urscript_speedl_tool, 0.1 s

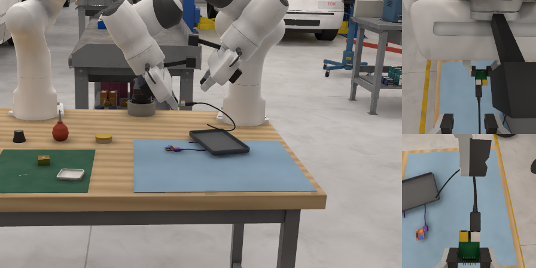R -55 373 1440, 55 84 3, 5 0 -100, 24. L 25 316 1415, -60 80 0, -4 -3 100, 36. Camera 1425, 1 30 95, 100 -4 0

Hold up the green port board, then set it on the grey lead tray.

speedl(in_tool([0.065, -0.106, 0.053, 0.15, -0.05, -0.10]), a=5) # right
rq_move(255) # right
speedl(in_tool([-0.037, -0.171, -0.151, 0.11, -0.20, -0.05]), a=5) # left
rq_move(140) # left
